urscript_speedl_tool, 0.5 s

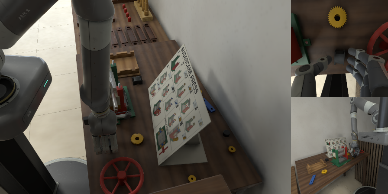R -150 800 517, 0 100 0, 13 0 -99, 47, tips 0 -36 176, 30 34 178, 0 35 178, -30 34 178. Base. Camera 845, 0 73 69, 100 0 0

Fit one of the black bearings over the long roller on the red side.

speedl(in_tool([0.001, 0.000, 0.015, 0.00, 0.00, 0.00]), a=5)
rq_move(181)
set_thumb([0.000, -0.009, 0.001])
set_index([0.000, 0.003, 0.000])
set_middle([0.000, 0.001, 0.000])
set_ring([0.000, -0.001, 0.000])
set_base([0.000, 0.000, 0.000])
